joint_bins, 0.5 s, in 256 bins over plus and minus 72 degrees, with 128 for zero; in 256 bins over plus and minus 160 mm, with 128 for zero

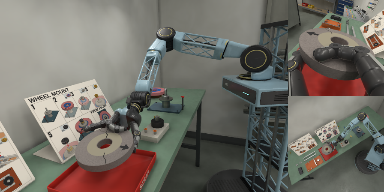R joints 30 73 55 108 101 22 -104, 769 358 111, 36 89 -28, 93 -32 19, 152, tips 0 -83 177, 30 -24 121, 0 126 156, -30 88 177. Torso joints 555. Camera 636 943 439, 2 -96 -27, -100 0 -6

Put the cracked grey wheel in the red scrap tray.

123 132 123 123 131 126 124 255 128 128 128 128 128 128 128 128 128 128 128 128 129
